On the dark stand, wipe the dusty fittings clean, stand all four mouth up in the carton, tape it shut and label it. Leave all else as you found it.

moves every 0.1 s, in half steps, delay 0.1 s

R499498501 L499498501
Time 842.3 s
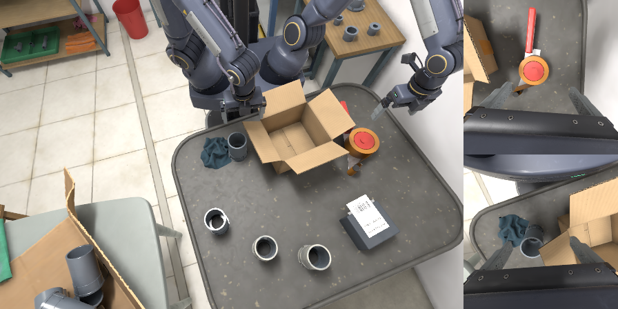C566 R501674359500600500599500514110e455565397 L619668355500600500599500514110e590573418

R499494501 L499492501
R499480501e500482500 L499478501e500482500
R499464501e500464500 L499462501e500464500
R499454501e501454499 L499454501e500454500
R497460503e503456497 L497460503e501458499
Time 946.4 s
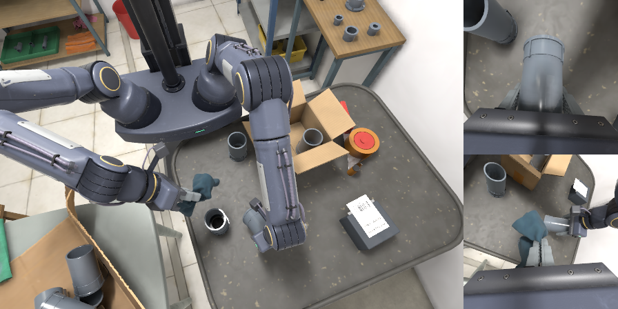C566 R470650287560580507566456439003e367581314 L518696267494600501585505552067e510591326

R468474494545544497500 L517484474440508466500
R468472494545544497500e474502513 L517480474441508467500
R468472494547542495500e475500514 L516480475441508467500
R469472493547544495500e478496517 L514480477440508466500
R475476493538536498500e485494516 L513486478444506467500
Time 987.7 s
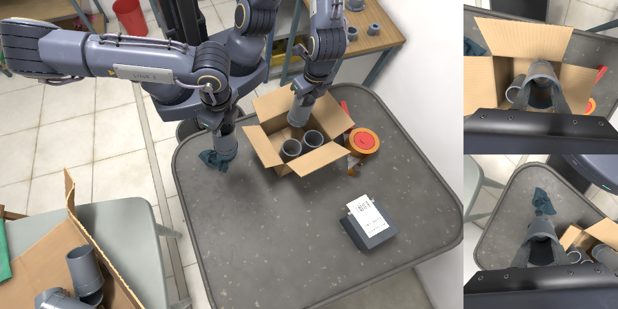C566 R487644330500600499548500587040e409576336 L551667365499600500589501546039e545561429

L499606501
L497596503
L497572503
L497540503e516520470
L499522501
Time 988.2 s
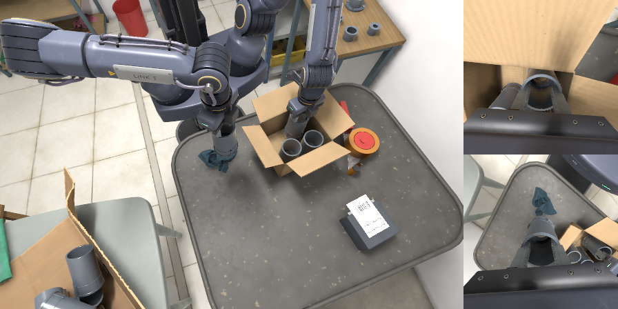C566 R487644330500600500549500587040e409576336 L551690365500600501589500546039e551568411

L499518501500500500490
L500512500500500500490
L499506501500500500490
hold
L499498501499500499490
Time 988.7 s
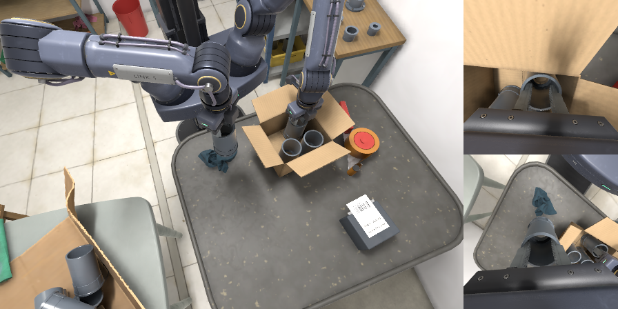C566 R487644330500600499549500587040e409576336 L551694365500600501589500546029e553570408

L499498501499500499487
hold
hold
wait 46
R540500526500506500500e539510481 L503452500
R579502550500510500500e581516473 L510408499500500500524
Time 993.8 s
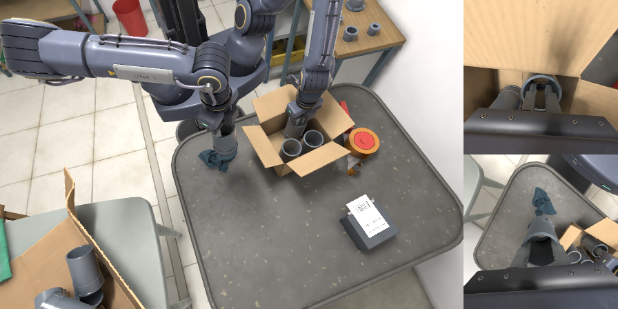C566 R487644330500600500549500587040e409576336 L551694365501600500589500546016e553570408

R603502564500514500500e606516477 L537394499
R600502561500514500500e607514490 L564414499
R599510559500514500500e609516496 L590430495
R600520558500514500500e609520502 L602446494501502501500
R595536555500514497500e604526506 L612464496
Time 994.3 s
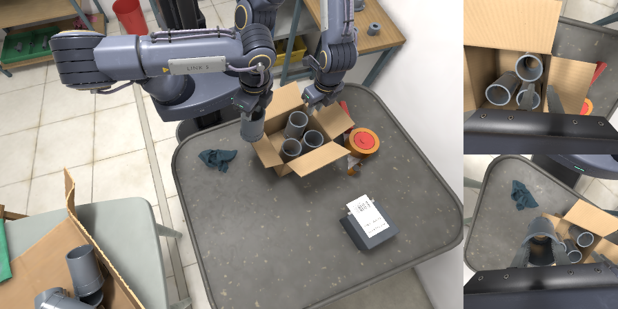C566 R510646344499600500558501581040e433580332 L563673364500600500589500546030e551564424

R586554551500512497500e596532508 L616478495500502500500
R567578542499508499500e582538504 L617490492
R545594529500506500500e565542498 L609504493499502499500
R523606517e546546488 L584538495
R507610505e531546483 L550566498
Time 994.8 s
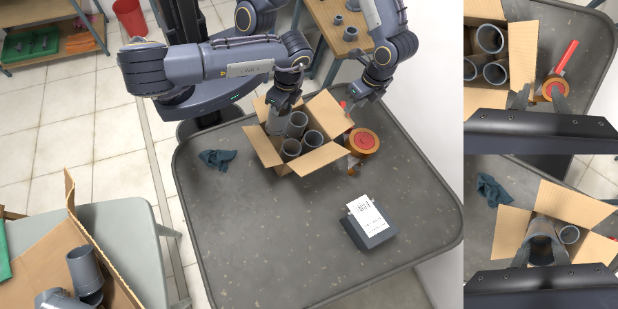C566 R530662355499600500565501576040e457589333 L593668362499600500590501544040e559569421

R497612500500500497500e524546481 L518554500501500499500
R494606500e522546483 L504522502
R496576501 L497500500
R499544501
R499522501
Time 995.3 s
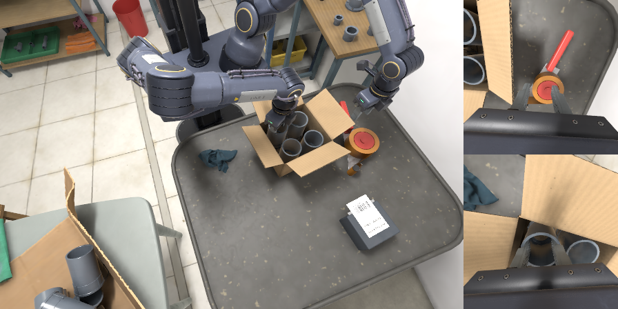C566 R531689356500600500566500575040e464600329 L600678362500600500590500544040e564575416

R496518501500500500490
R497512500500500500490
R497506500500500500490
hold
hold
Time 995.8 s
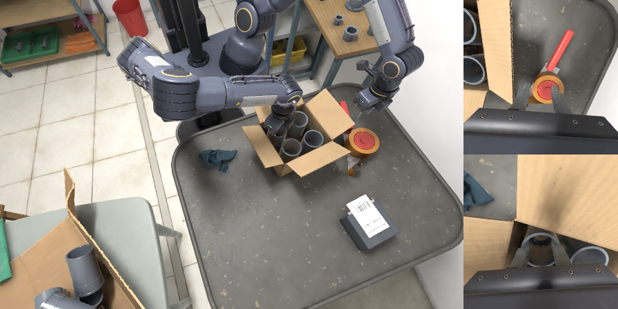C566 R531694356500600500566500575040e466602329 L600678362500600500590500544040e564575416

R499496501500500500486
hold
hold
R497498500
hold
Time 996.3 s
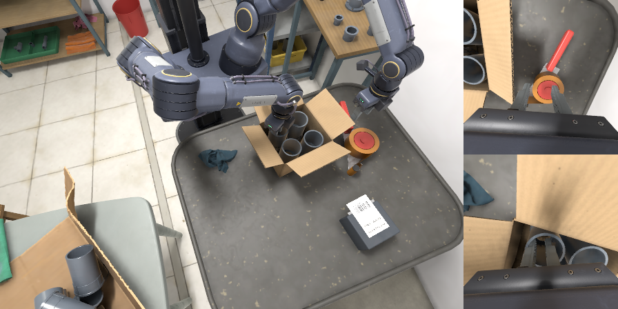C566 R531694356500600500566500575016e466602329 L600678362500600500590500544040e564575416

hold
hold
hold
R494500500
L496498501
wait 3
R494454500
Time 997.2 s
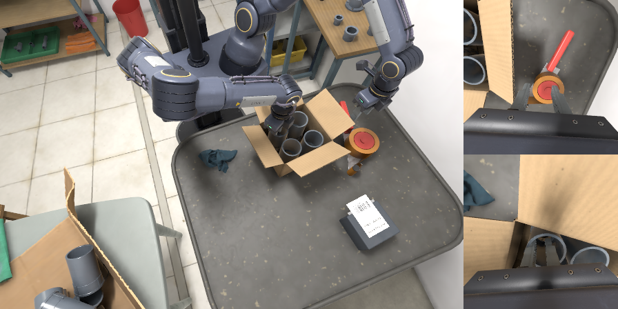C566 R531694356500600500566500575016e465602329 L599678362500600500590500544040e564575416

R493414498500504497484e469462504
R486406494503520492500
R477430489508538488500
R468448483514554485500
R464460481517564482500
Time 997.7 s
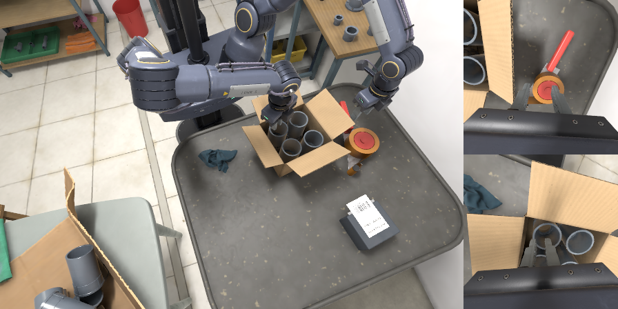C566 R528678354505600502575495566012e456593329 L599678362500600500590500544040e564575416

R460466479521568481500e410468489
R459468478522568483500e408474491
R459474478526566484500
R459478478528566486500
R460482479532564488500
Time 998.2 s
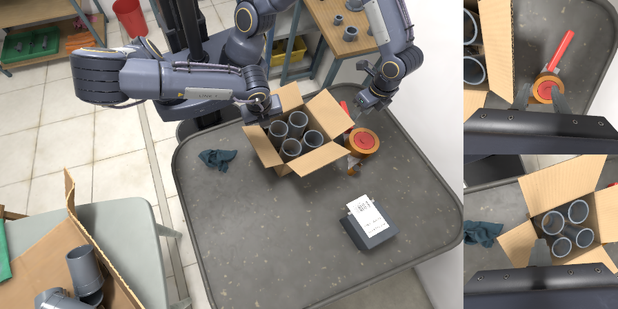C566 R519670349524596512596475511000e433584328 L599678362500600500590500544040e564575416

R460486479535564488500
R463490480536560489500
R462494478537560491500e425504503
R460494479540558491500e428512500
R460496479543558494500e429514502
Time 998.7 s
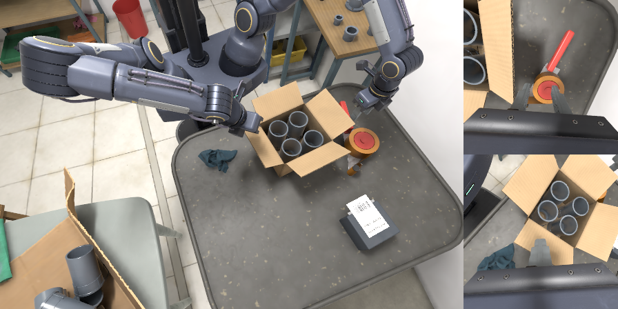C566 R509667343543588521582472450000e413581330 L599678362500600500590500544040e564575416

R459496478546558494500
R463502480546552494500 L499498501
R470528484537538496500
R481552490523522498500
R492542497511512501500
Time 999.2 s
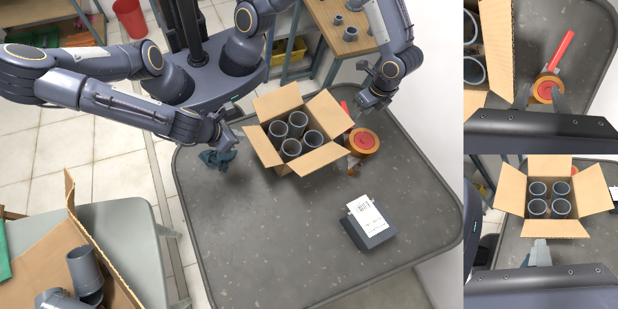C566 R500668338559576528548495413000e397586330 L599677362500600500590500544040e564575416

R494518500
R497502503500500500500
hold
hold
hold
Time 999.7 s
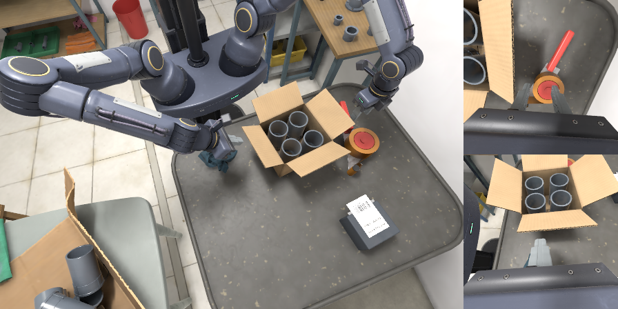C566 R499674337560574529544500410000e397590327 L599678362500600500590500544040e564575416

hold
R515518508 L497498503
R530536516 L493498504
R537532520 L483498499
R530510516 L474496491
R525480516 L470484487
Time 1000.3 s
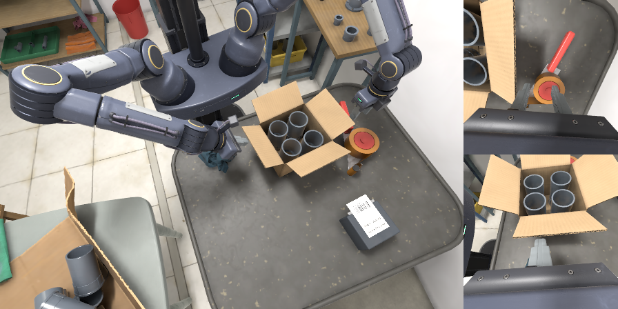C566 R504679339560574530544500410000e403592324 L598678362500600500590500544040e563574416

R525462516 L468472486
R532454517 L461464484
R537458520e525482507 L452466479
R541468522 L443472476
R547476525 L438480473
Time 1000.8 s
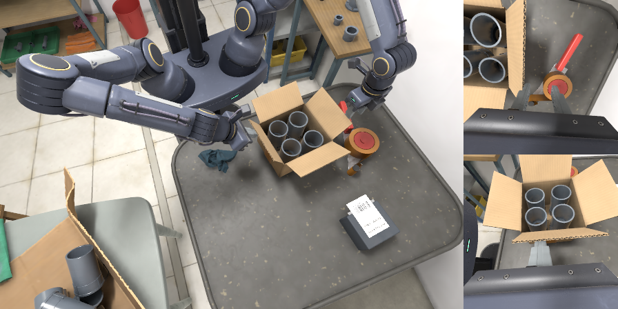C566 R512671343560575529544500410000e410587326 L590671358500600500590500544039e559571417

R552486526 L438492473
R552496528 L442500474
R551510527 L449510476
R551518527 L450516477
R545528524 L456524481
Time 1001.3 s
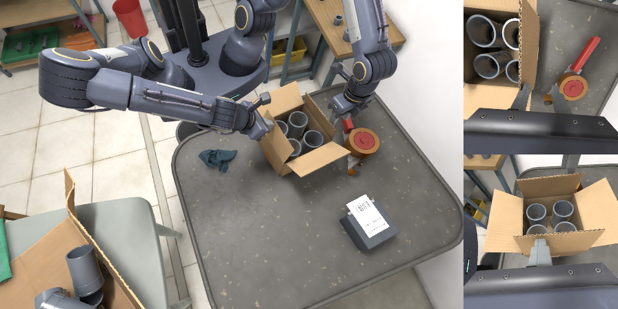C566 R525669350560574529544500410000e423585326 L575669351500600500590500544040e555569414

R540534521 L460528482
R529536517 L470530487
R522536513 L470530487
R514532509 L454524479
R509528508 L436516471
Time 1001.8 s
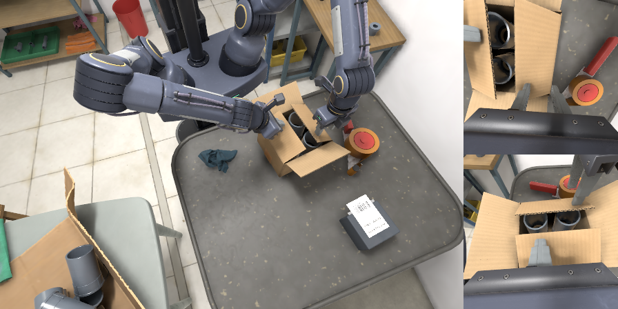C566 R534678354560575529544500410000e437588325 L566677346500600500590500544039e554571408

R505522506 L438512473
R503516503 L452512479
L465514485
R500502503 L472516487
L479522492
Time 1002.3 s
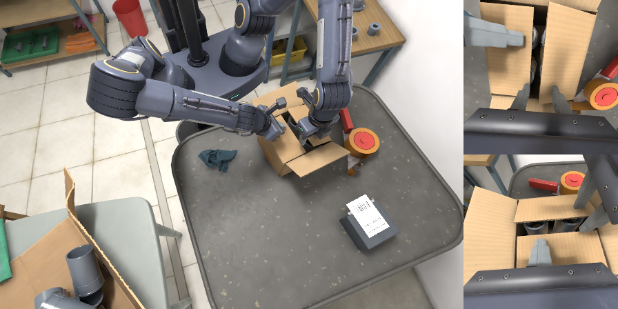C566 R536683355560574529544500410000e440591324 L554680340500600501590499544040e551572401

L488524495
L494522500
L499518501
R499500501 L499514501
R497492500 L499510501
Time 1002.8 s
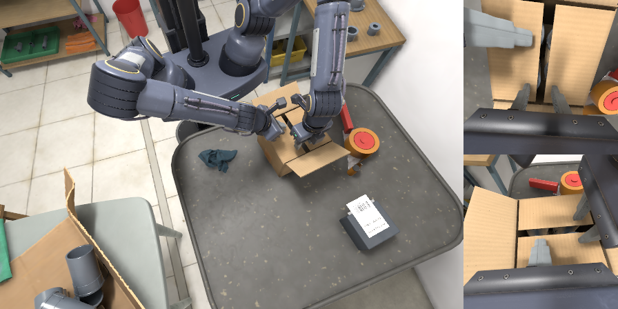C566 R536683355560574529544500410000e441591324 L551686339500600500590500544040e551574397

R487458501
R474422504e445462517
R464408516e435450529
R454418533
R451446560
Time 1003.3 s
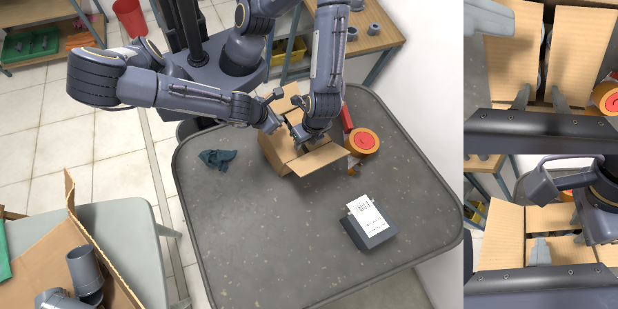C566 R532670356560574529544500410000e432584328 L551687339500600500590500544040e551575396

R448474579
R445492592
R445500592
R448510589
R456526577
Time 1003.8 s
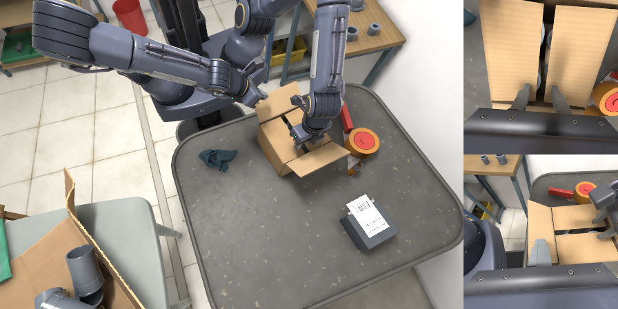C566 R519663375560574529544500410000e425571341 L551687339500600500590500544040e551575396

R472550549
R486568520
R500550494
R508516479
R513486472
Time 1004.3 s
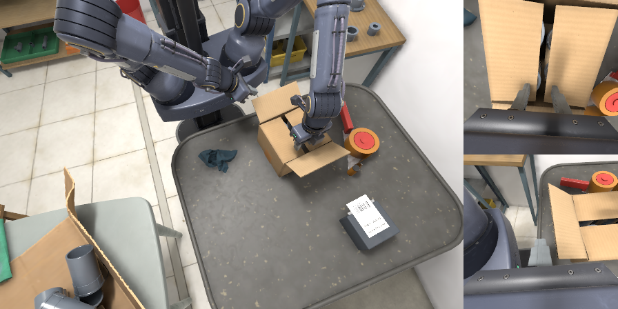C566 R513675385560574529544500410000e435570344 L551687339500600500590500544040e551575396

R514472471
R516464464
R522464456
R527472446e473520470
R530482441
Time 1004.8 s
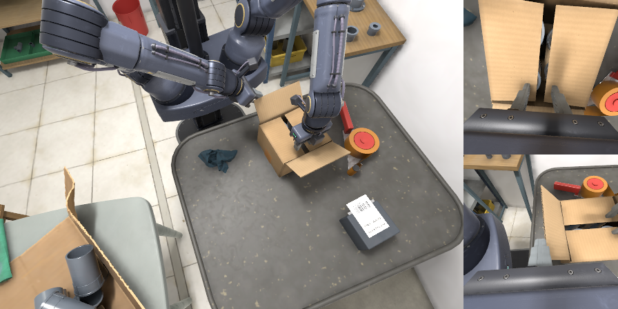C566 R517668377560574530544500410000e427572340 L551687339500600500590500544040e551575396

R530494438
R527502446
R524508449
R522516453
R521526457
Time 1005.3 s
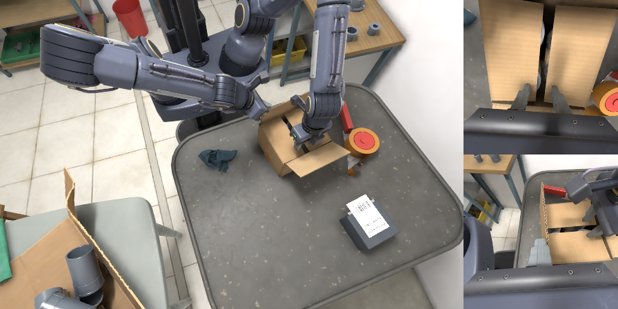C566 R524667363560574530544500410000e426578332 L551687339500600500590500544040e551575396

R519532461
R514538468
R511542477
R507542483
R505542490
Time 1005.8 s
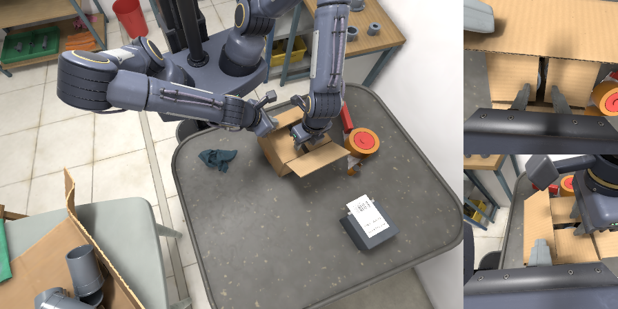C566 R529675353560574529544500410000e430587325 L551687339500600500590500544040e551575396

R502534496
R499524501 L499502501
R497516503
R497512505
hold
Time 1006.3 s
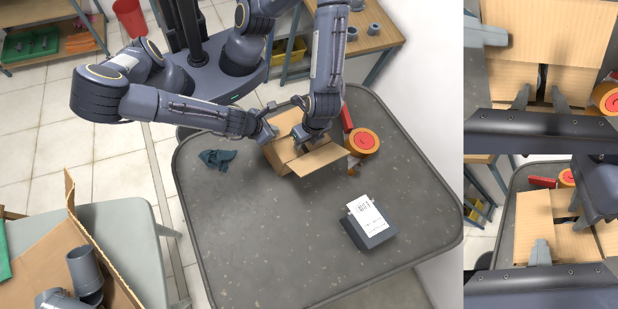C566 R530682351560574529544500410000e433591322 L551687339500600500590500544040e551574396

hold
hold
L501456501
L506412497
L520392480
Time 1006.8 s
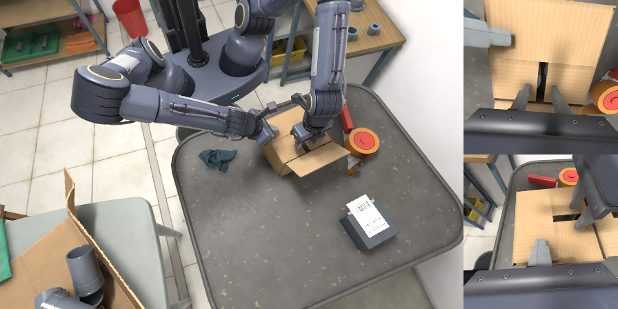C566 R530682351561574529544500410000e433591322 L551681339500600500590500544040e550574398

L535412458
L551444431
L558478415
L563500406
L559514413
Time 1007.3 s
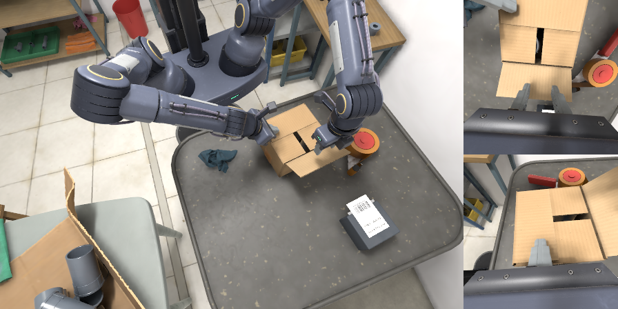C566 R530682351561574529544500410000e433591322 L562666323500600501590500544040e551575396

L540542440
L517566474
L501552504
L492518521
L486484529
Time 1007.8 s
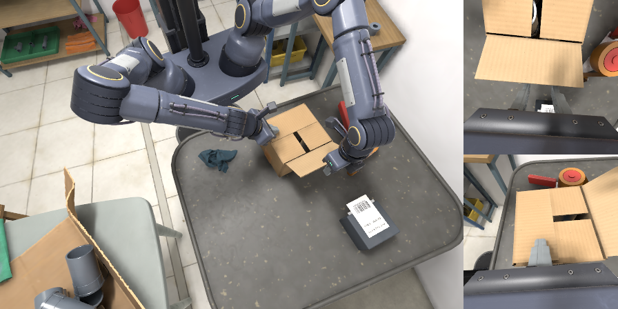C566 R530682351561574529544500410000e433591322 L569677314500600501590500544040e554587384

L484470533e501472531
L479468540
L476470548
L471474555
L468480561
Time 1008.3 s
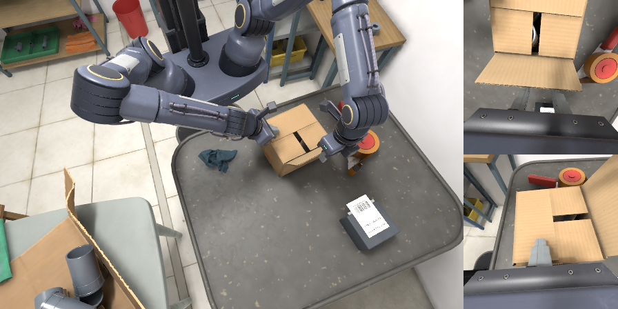C566 R529682351561574529544500410000e433591322 L565669323500600500590500544040e553579392

L470488562
L471498558
L474508552
L475516550
L478522544
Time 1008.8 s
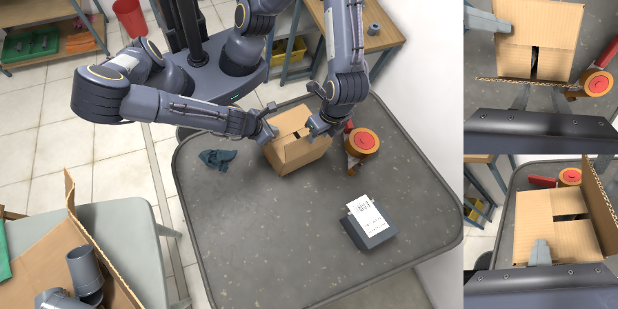C566 R529682351561574529544500410000e433591322 L558669337500600500590500544040e551570404

L479530540
L484538533
L486542529
L490540522
L492538515
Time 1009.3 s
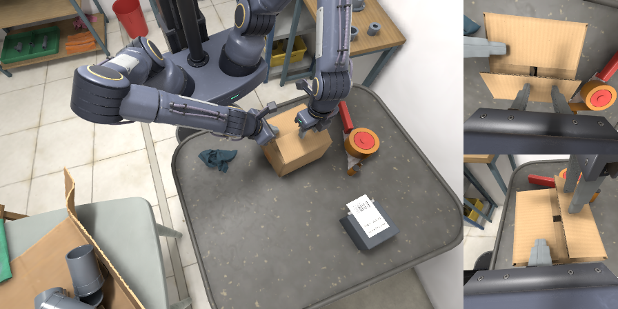C566 R529682351561574529544500410000e433591322 L554677345500600500590500544040e550569406

L495532510
L497522505
L498512504
hold
hold
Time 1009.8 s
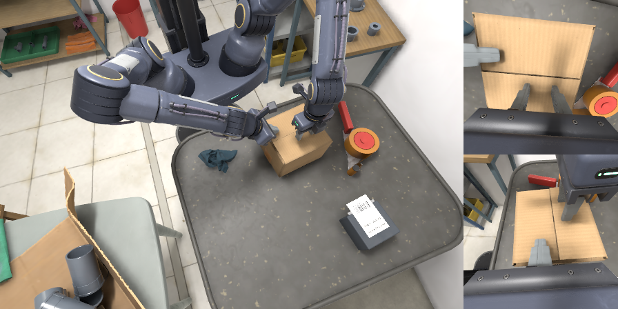C566 R529682351561574529544500410000e433591322 L553683347500600500590500544040e551571404

hold
R497460503e480486507 L499456501
R497416503 L501414501500500500508
R490390498 L508390506
R482398492497496500540 L518400511500494500500
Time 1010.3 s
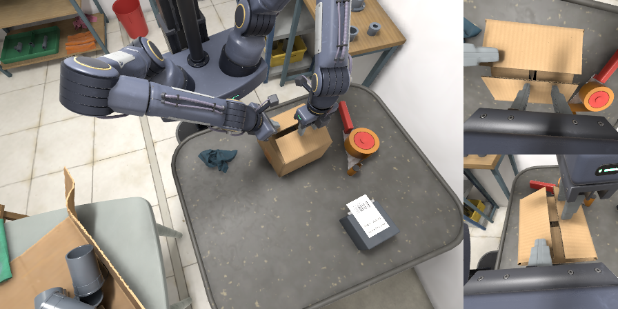C566 R529672351560574529544500410000e429588324 L553673347500600500590500544040e550568409

R467422476483480499540 L526430511500470500500
R451450463466462498540 L530464513500444500500
R436476453456450499540e445500504 L533488516500430500500
R424486445453444502540e442506501 L539496519500426500500
R421494442456444502540 L541502522500426500500
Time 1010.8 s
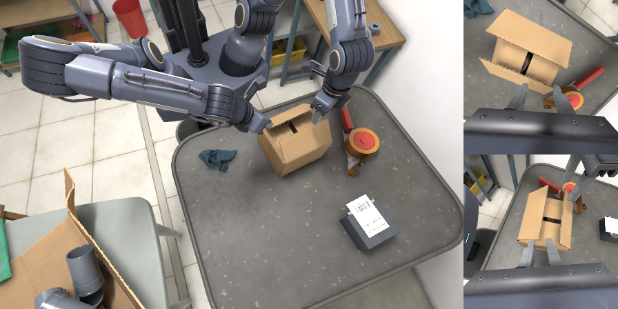C566 R518657343553581526566480428028e415581330 L561660350500600500566500575048e547564418

R420494440456440502540 L545504524500424500500
R422494443460440503540 L545504524500428500500
R420494440461438505536 L548506524500428500500
R420494440464438505500e457514501 L547506522500428500500
R421494442466438507500e460516501 L545506524500428497500
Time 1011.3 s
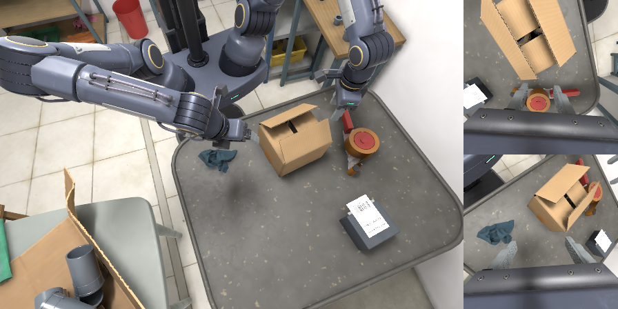C566 R497655327539590519592464482099e401582332 L573662356499600500507500600048e547563419

R418494442467436508500e464514502 L545506524500426497500
R418494442468434510500e469512504 L547506525500426500500
R420492440472434511500e472512501 L548504524500428500500
R420494440475434511500e473514500 L547508522500428500500
R421494442477434513500e476516500 L544522522500428500500
